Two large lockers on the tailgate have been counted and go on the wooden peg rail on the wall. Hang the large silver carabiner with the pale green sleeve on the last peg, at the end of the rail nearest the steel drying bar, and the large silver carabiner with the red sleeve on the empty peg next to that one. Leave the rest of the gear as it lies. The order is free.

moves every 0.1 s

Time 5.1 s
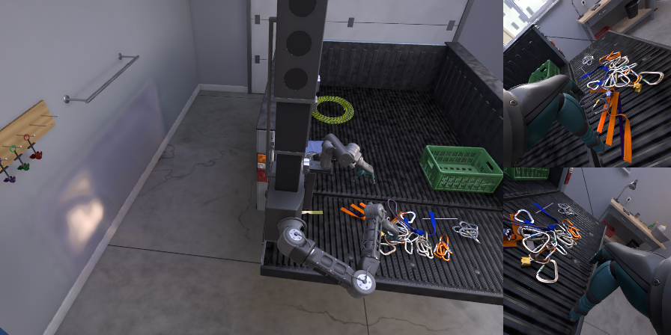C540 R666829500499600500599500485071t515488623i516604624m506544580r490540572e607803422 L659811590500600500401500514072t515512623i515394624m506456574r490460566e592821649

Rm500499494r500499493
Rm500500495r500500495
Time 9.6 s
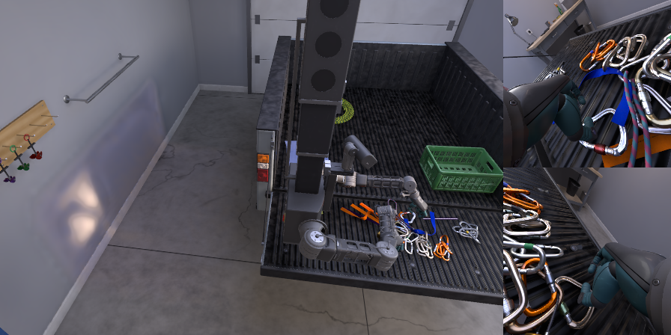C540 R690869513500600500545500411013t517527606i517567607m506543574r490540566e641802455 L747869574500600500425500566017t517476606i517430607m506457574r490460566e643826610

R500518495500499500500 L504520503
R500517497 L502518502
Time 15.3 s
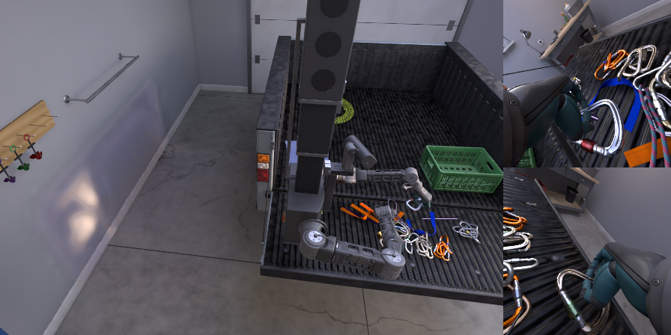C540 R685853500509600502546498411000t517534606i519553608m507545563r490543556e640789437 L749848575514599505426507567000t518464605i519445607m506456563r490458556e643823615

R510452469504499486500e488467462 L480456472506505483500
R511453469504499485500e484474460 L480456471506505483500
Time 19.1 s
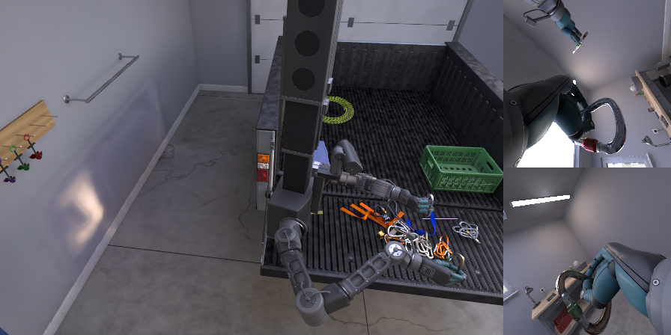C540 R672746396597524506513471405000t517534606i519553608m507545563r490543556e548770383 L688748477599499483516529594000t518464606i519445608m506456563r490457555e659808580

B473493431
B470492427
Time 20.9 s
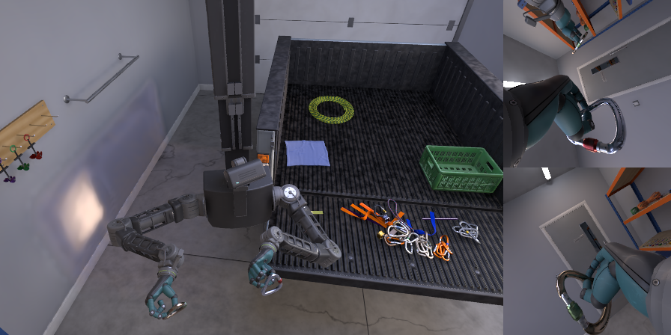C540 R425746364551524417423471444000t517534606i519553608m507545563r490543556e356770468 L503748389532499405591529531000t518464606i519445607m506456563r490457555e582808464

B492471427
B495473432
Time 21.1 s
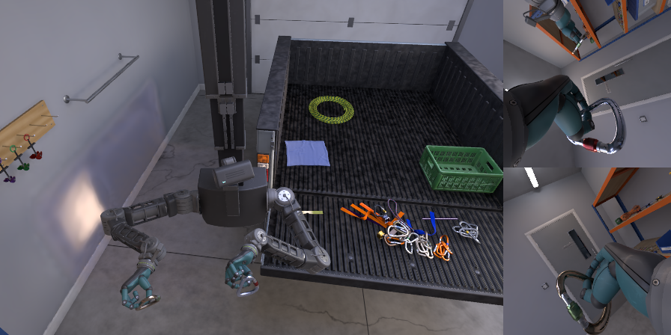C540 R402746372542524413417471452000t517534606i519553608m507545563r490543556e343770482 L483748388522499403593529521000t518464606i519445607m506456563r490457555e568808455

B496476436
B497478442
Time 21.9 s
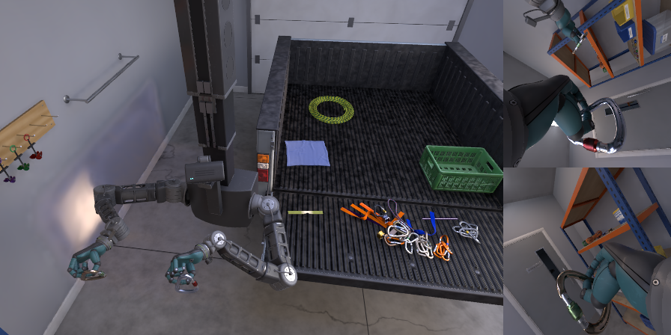C540 R349746397519524405408471475000t517534606i519553608m507545563r490543556e320770522 L432748393497499400596529497000t518464606i519445607m506456563r490457555e529808435

B501495485
B500497492
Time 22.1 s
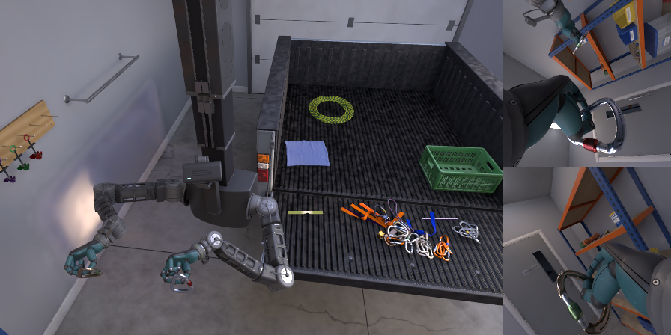C540 R346746399517524404407471476000t517534606i519553608m507545563r490543556e318770525 L428748393495499400595529495000t518464606i519445607m506456563r490457555e525808433

B500499496
B500499494
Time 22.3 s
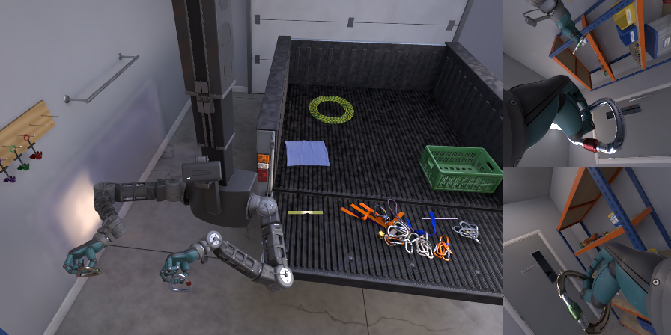C540 R345746400517524404407471477000t517534606i519553608m507545563r490543556e318770526 L428748393494499400595529494000t518464606i519445607m506456563r490457555e524808433

B501496488
B501493480
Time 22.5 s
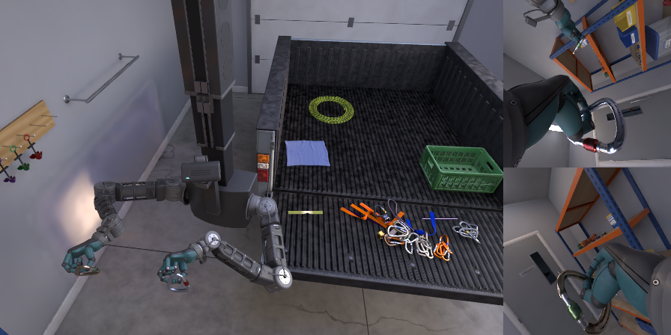C540 R342746402515524404407471479000t517534606i519553608m507545563r490543556e317770528 L424748394492499400595529493000t518464606i519445607m506456563r490457555e522808432

B501490473
B502488467
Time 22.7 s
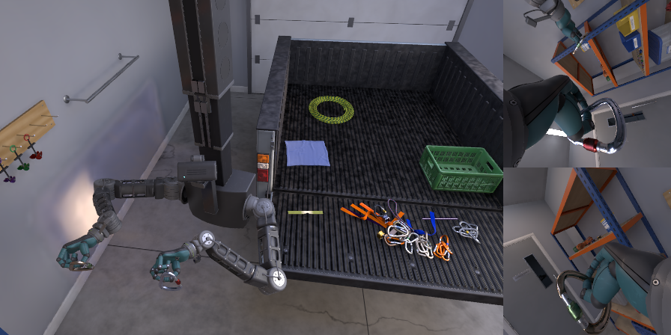C540 R334746407511524403406471483000t517534606i519553608m507545563r490543556e315770533 L416748396488499401595529489000t518464606i519445607m506456563r490457555e517808430

B503486460
B504484454
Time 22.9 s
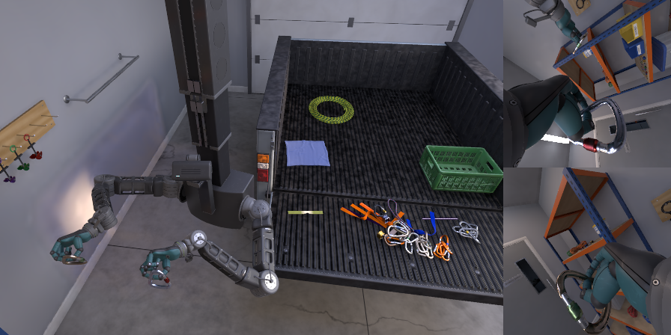C540 R324746415505524403405471488000t517534606i519553608m507545563r490543556e312770541 L405748399483499402594529483000t518464606i519445607m506456563r490457555e508808427

B505481448
B506478443
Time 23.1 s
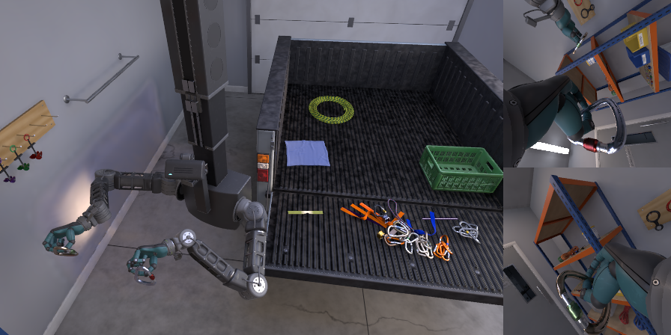C540 R311746425498524403404471495000t517534606i519553608m507545563r490543556e309770552 L391748403475499403593529476000t518464606i519445607m506456563r490457555e496808424

B508476437
Ri504483487 B510474432
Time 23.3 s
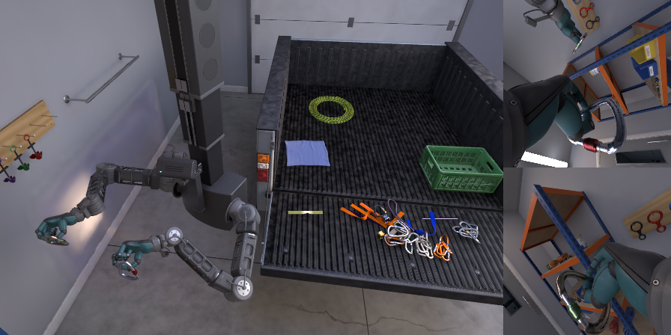C540 R296746439489524404404471504000t517534606i519553608m507545563r490543556e306770565 L373748410467499406590529468000t518464606i519445607m506456563r490457555e481808421

B512472427
B514470423
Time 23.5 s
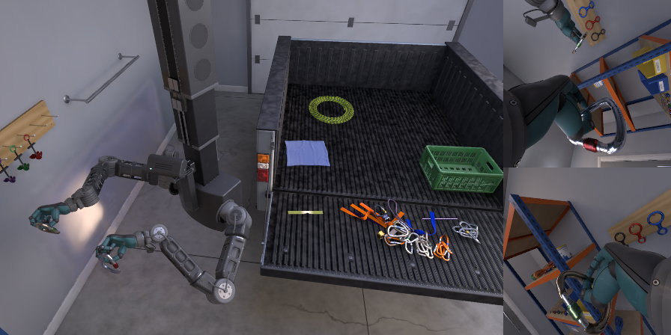C540 R280746456479524405405471514000t517534606i519553608m507545563r490543556e303770580 L354748419457499410586529459000t518464606i519445607m506456563r490457555e463808419

B517469420
B521468417
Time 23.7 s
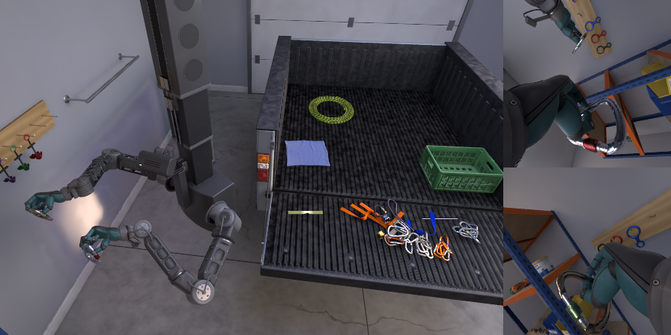C540 R264746476468524408408471525000t517534606i519553608m507545563r490543556e302770596 L333748431447499415581529449000t518464606i519445607m506456563r490457555e442808418

B524467415
B526467412
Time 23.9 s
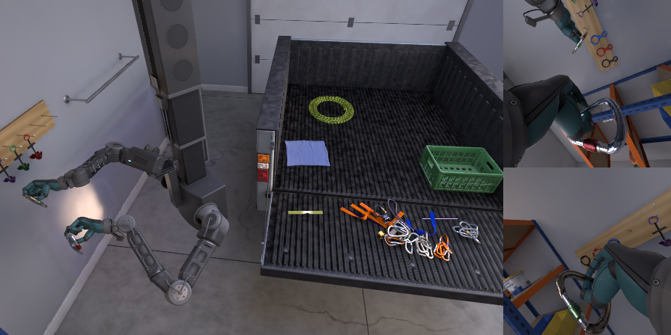C540 R249746498457524413411471536000t517534606i519553608m507545563r490543556e301770612 L312748444437499422574529439000t518464606i519445607m506456563r490457555e419808419

B529468410
B532470409
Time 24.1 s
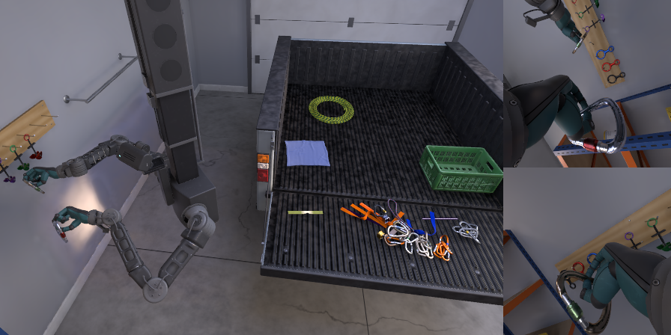C540 R236746522446524419417471547000t517534606i519553608m507545563r490543556e302770628 L291748461427499431566529430000t518464606i519445607m506456563r490457555e395808422

B534471409
B535474410
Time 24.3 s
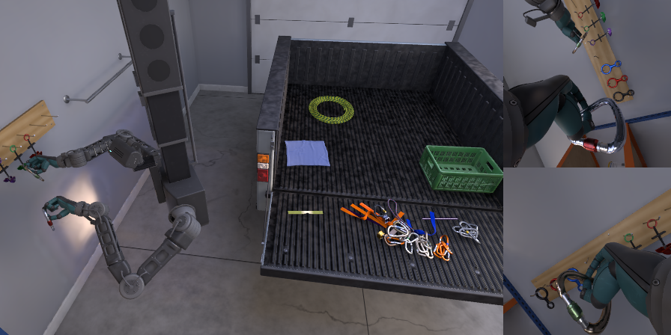C540 R225746546436524427423471557000t517534606i519553608m507545563r490543556e305770644 L272748478419499441556529423000t518464606i519445607m506456563r490457555e370808427

B537476410
B537479411
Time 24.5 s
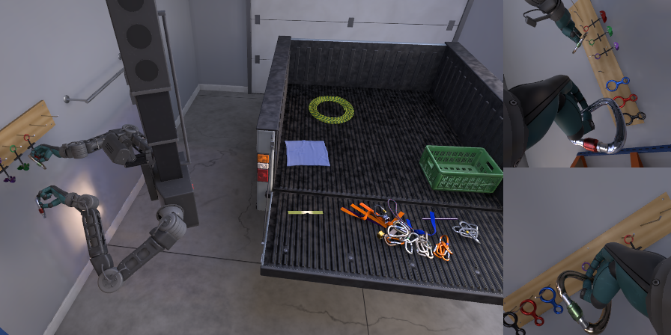C540 R218746570427524435431471567000t517534606i519553608m507545563r490543556e310770657 L256748497412499452546529416000t518464606i519445607m506456563r490457555e346808434

B537482412
B537486415
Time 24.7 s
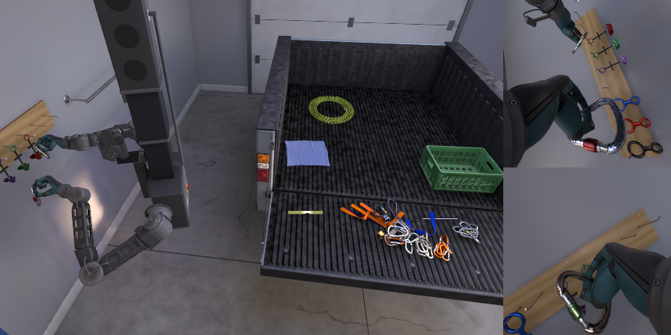C540 R214746593420524445440471575000t517534606i519553608m507545563r490543556e316770668 L243748516407499463535529411000t518464606i519445607m506456563r490457555e324808442

B536488417
B534491421
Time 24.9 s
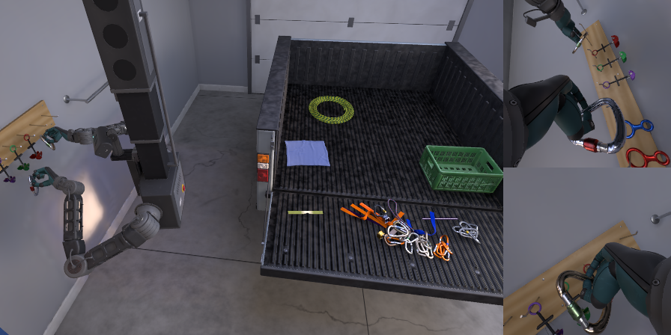C540 R213746614414524455449471581000t517534606i519553608m507545563r490543556e323770677 L232748533403499474524529408000t518464606i519445607m506456563r490457555e304808452

B532493424
B530496429
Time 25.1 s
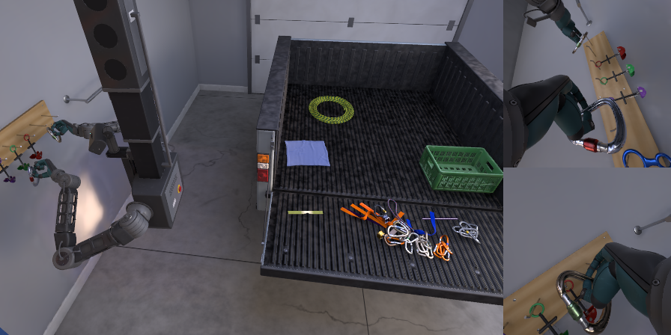C540 R214746632410524464458471586000t517534606i519553608m507545563r490543556e330770684 L225748550401499485514529405000t518464606i519445607m506456563r490457555e288808461

B528498433
B525499438
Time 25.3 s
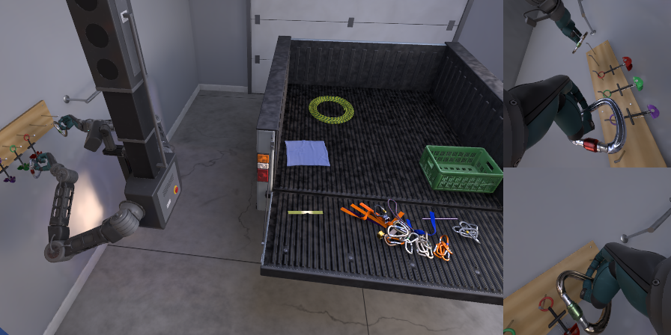C540 R217746647407524473466471590000t517534606i519553608m507545563r490543556e338770688 L220748564400499494506529405000t518464606i519445607m506456563r490457555e274808471

B522499444
B519501450
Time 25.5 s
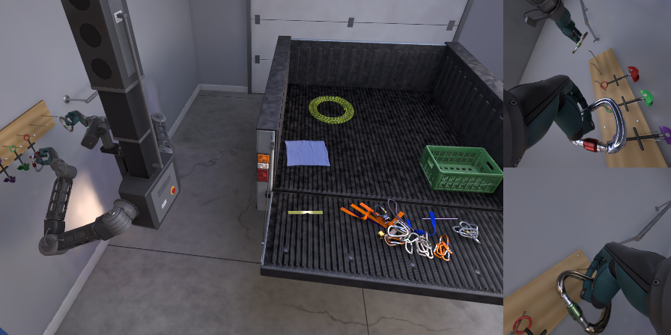C540 R221746659405524480473471592000t517534606i519553608m507545563r490543556e345770691 L218748577400499502498529404000t518464606i519445607m506456563r490457555e263808480

B516502455
B513502461
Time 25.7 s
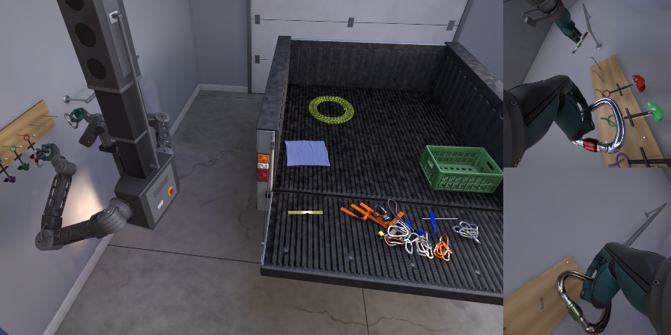C540 R225746668404524486479471593000t517534606i519553608m507545563r490543556e350770692 L216748586400499508492529405000t518464606i519445607m506456563r490457555e255808487

B511501468
B508501475
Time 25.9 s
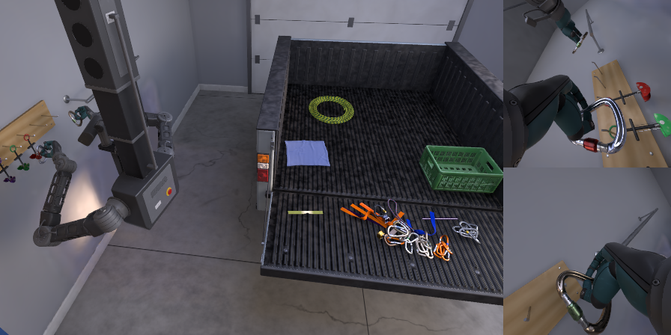C540 R228746674403524490483471594000t517534606i519553608m507545563r490543556e355770693 L216748593401499512488529405000t518464606i519445607m506456563r490457555e250808493

B506501482
B504501489
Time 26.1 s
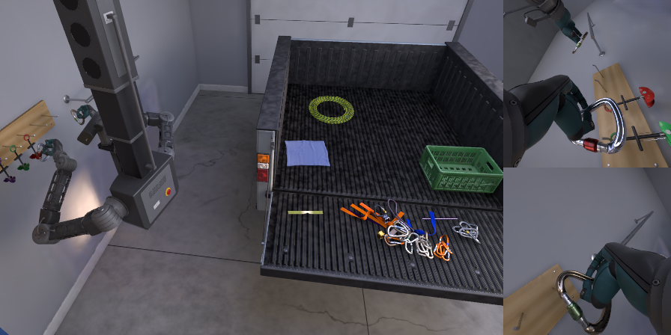C540 R230746677403524492485471595000t517534606i519553608m507545563r490543556e358770693 L216748596401499515486529405000t518464606i519445607m506456563r490457555e247808496

hold
hold
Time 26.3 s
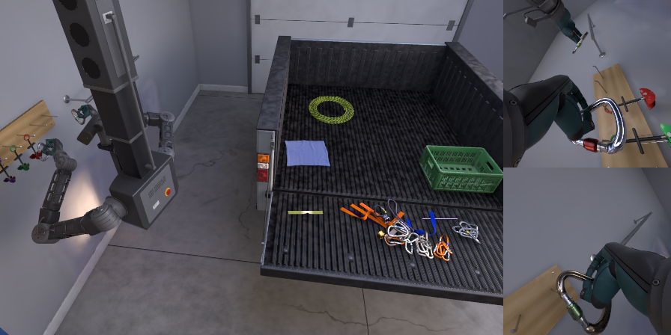C540 R230746678403524493486471595000t517534606i519553608m507545563r490543556e358770693 L216748597401499515485529406000t518464606i519445607m506456563r490457555e246808497

hold
hold
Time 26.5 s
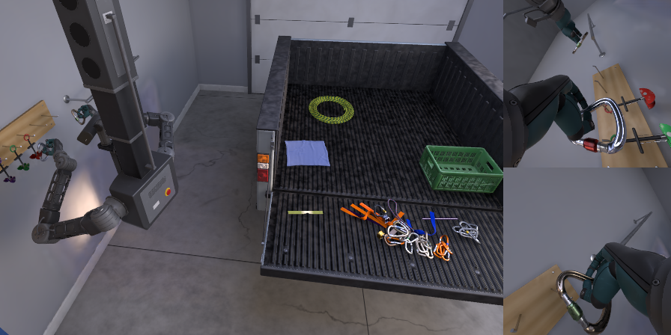C540 R230746678403524493486471595000t517534606i519553608m507545563r490543556e358770693 L216748597401499515485529405000t518464606i519445607m506456563r490457555e246808497

Lt500486494i504516487
hold
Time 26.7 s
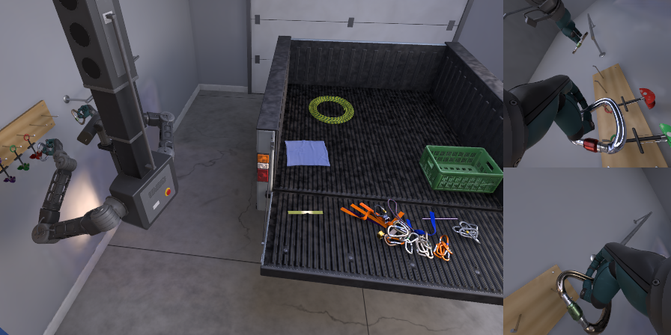C540 R230746678403524493486471595000t517534606i519553608m507545563r490543556e358770693 L216748597401499515485529406000t518464606i519445607m506456563r490457555e246808497

hold
R491502500499501501500
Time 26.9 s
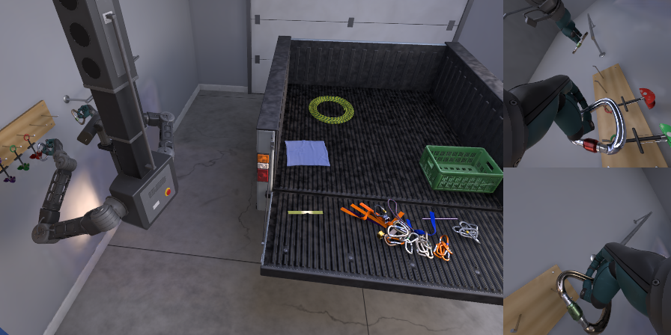C540 R230746678403524493486471595000t517534606i519553608m507545563r490543556e358770693 L216748597401499515485529406000t518465606i519445607m506456563r490457555e246808497

R481504500497501502500
R469508500495502503500
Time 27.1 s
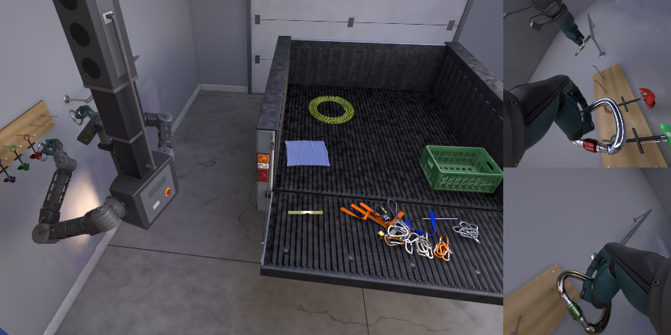C540 R225747678403522493487473595000t517534606i519553608m507545563r490543556e355770693 L216748597401499515485529405000t518465606i519445607m506456563r490457555e246808497

R462509501494503505500
R457511501494503505500e461501488
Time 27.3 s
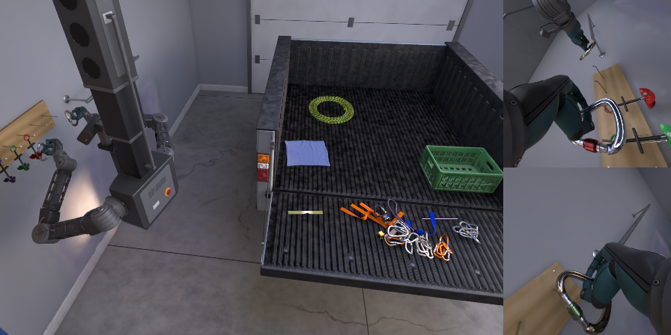C540 R216749678402518494490477597000t517534606i519553608m507545563r490543556e348771691 L216748597401499515485529405000t518465606i519445607m506456563r490457555e246808497

R458509501494503505500e462500486
R466506501495502503500e469499487
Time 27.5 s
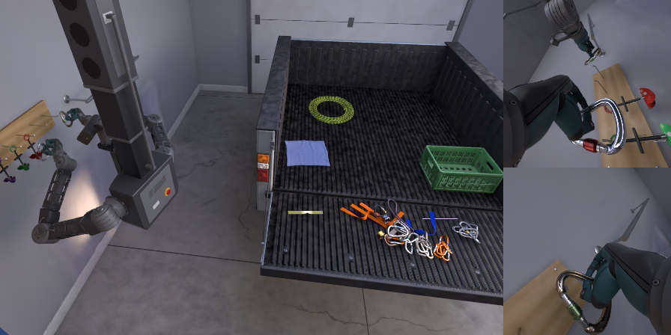C540 R208750679401515496493480598000t517534606i519553608m507545563r490543556e340771689 L216748597401499515485529405000t518465606i519445607m506456563r490457555e246808497

R474505502497502502500
R480502503t503512493i504483486
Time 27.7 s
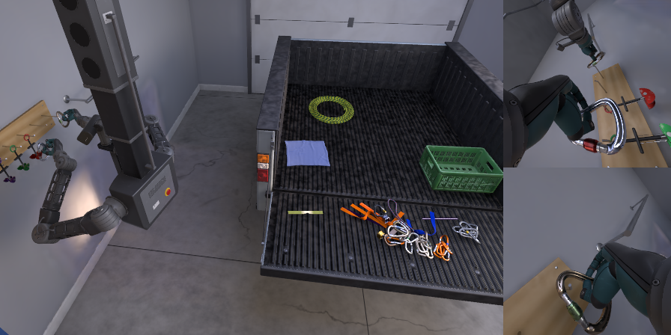C540 R203751679401514496494482598000t517534606i519553608m507545563r490543556e335771686 L216748597401499515485529405000t518465606i519445607m506456563r490457555e246808497

R482502503
R484503502
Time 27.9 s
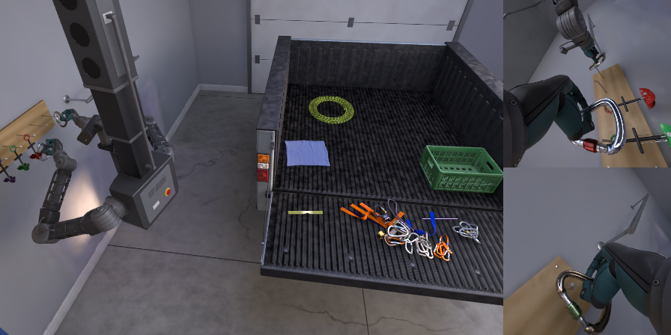C540 R200752680401514497494482598000t517534606i519553608m507545563r490543556e332772685 L216748597401499515485529405000t518465606i519445607m506456563r490457555e246808497

R485506502
R485507504
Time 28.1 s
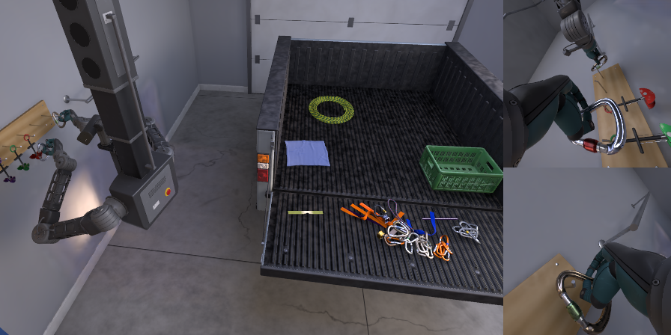C540 R197753680401514497494482598000t517534606i519553608m507545563r490543556e330772684 L216748597401499515485529405000t518465606i519445607m506456563r490457555e246808497

R485506504
R485504503e490499493
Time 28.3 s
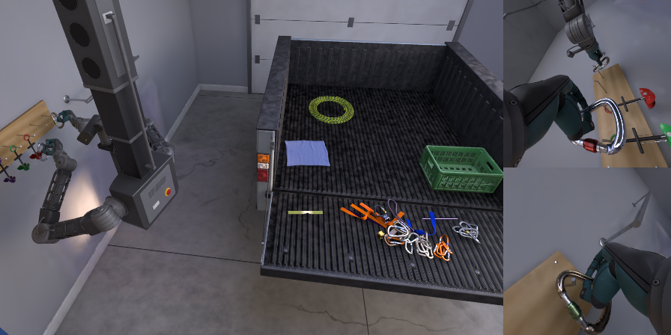C540 R194754681401514497494482598000t517534606i519553608m507545563r490543556e327773682 L216748597401499515485529405000t518465606i519445607m506456563r490457555e246808497

R485503502e491499493
R485504502e489499492
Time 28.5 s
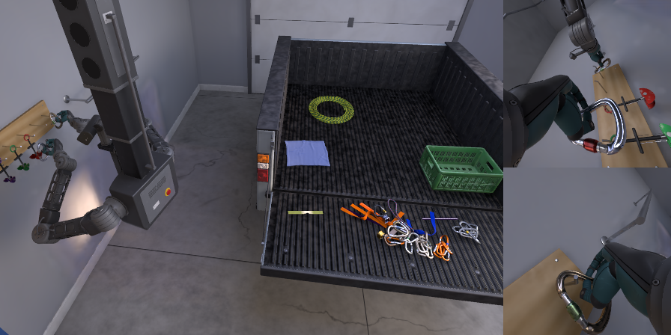C540 R190755682401514496494482598000t517534606i519553608m507545563r490543556e325772681 L216748597401499515485529406000t518465606i519445607m506456563r490457555e246808497

R485505502
R486504502
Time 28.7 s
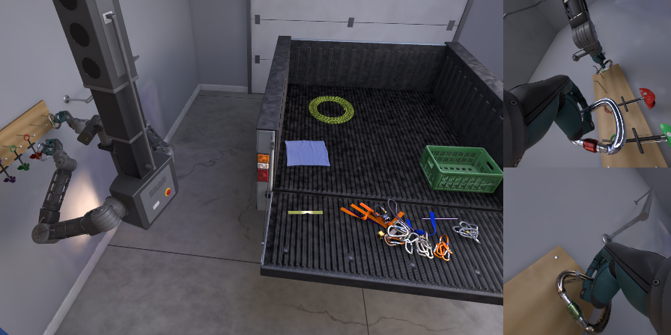C540 R187756682401514496494482598000t517534606i519553608m507545563r490543556e323773679 L216748597401499515485529406000t518465606i519445607m506456563r490457555e246808497

R487503502
R490502502
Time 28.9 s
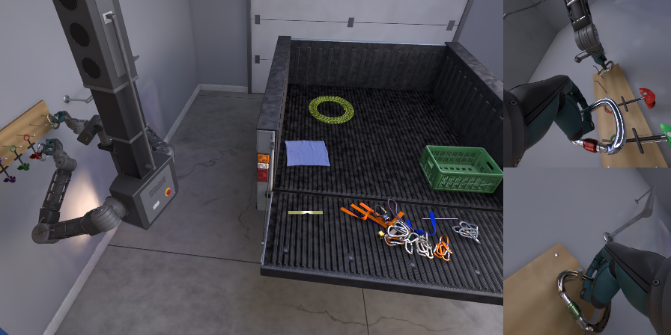C540 R185757682401514497494482598000t517534606i519553608m507545563r490543556e321773678 L216748597401499515485529406000t518465606i519445607m506456563r490457555e246808497

R493502501
hold
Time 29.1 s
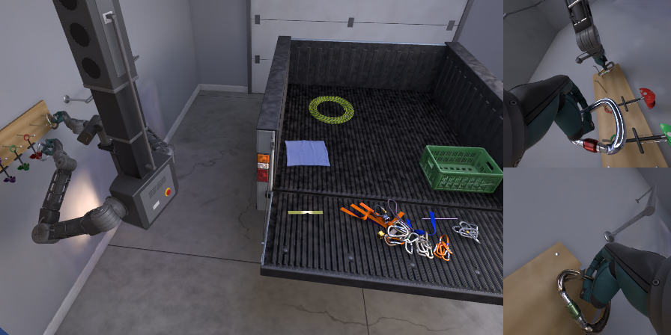C540 R184757683401514497494482598000t518534606i519553608m507545563r490543556e319773677 L216748597401499515485529406000t518465606i519445607m506456563r490457555e246808497

R499501500
hold
hold
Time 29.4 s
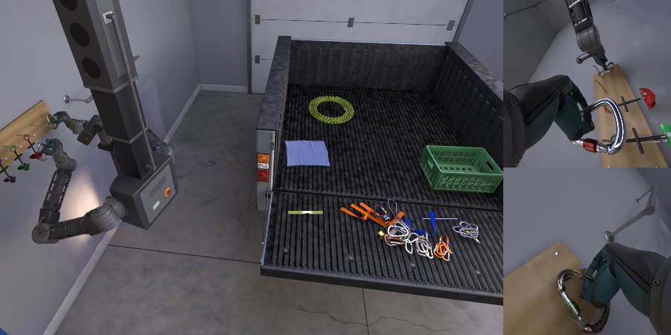C540 R184757683401514497494482598000t518534606i519553608m507545563r490543556e319773676 L216748597401499515485529406000t518465606i519445607m506456563r490457555e246808497

Rt501506497i502491494
Rt499500500i500499500
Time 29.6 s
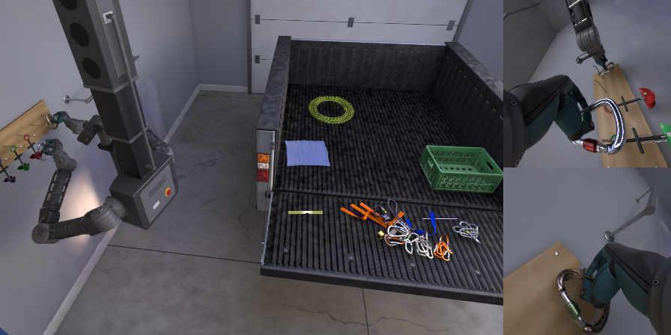C540 R184757683401514497494482598000t518534606i519553608m507545563r490543556e319773676 L216748597401499515485529406000t518465606i519445607m506456563r490457555e246808497

Rt500498500i500502500
Rt500496500i500504500
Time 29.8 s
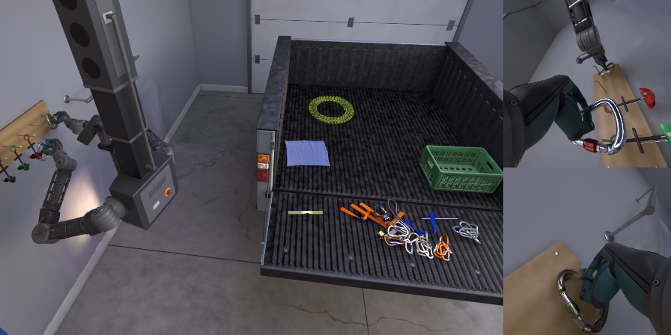C540 R184757683401514497494482598003t517532607i519555608m507545563r490543556e319773676 L216748597401499515485529406000t518465606i519445607m506456563r490457555e246808497

Rt500491499i499513499m500499503r500499502
Rt499490500i498514499m500499506r500498506
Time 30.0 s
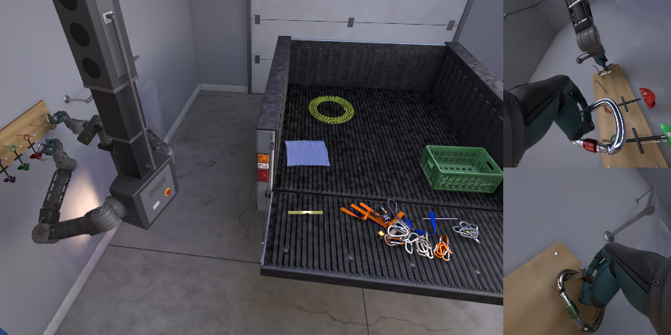C540 R184757683401514497494482598011t517527606i518562608m507545564r490542557e319773676 L216748597401499515485529406000t518465606i519445607m506456563r490457555e246808497

Rt500496500i499509500r500498508
Rt500502500i499502500m500500506r500498506
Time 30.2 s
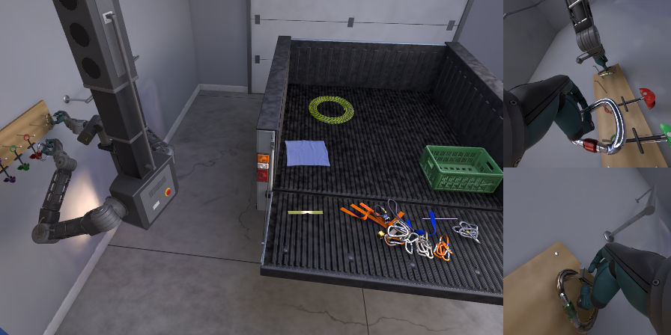C540 R184757683401514497494482598017t517524607i517568608m507544568r490541562e319773676 L216748597401499515485529406000t518465606i519445607m506456563r490457555e246808497

Rm500500505r500499504
Ri500499500m500499505r500500503
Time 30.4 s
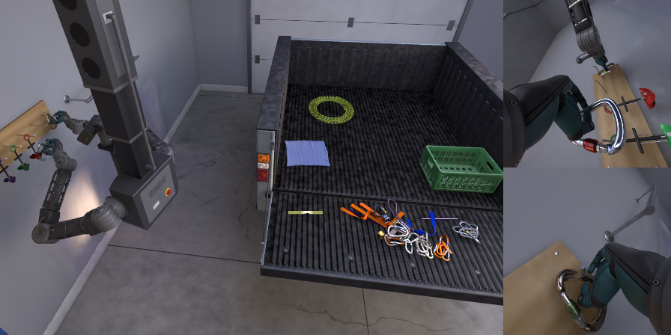C540 R184757683401514497494482598014t517526606i517567608m507544572r490540564e319773676 L216748597401499515485529406000t518465606i519445607m506456563r490457555e246808497

hold
hold
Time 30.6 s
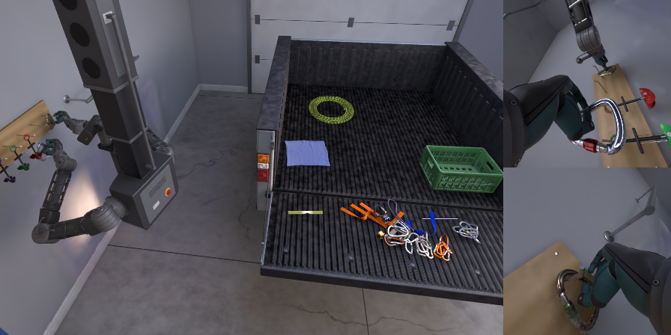C540 R184757683401514497494482598013t517527606i517567608m507543574r490540566e319773676 L216748597401499515485529406000t518465606i519445607m506456563r490457555e246808497

R504500499
R510500498
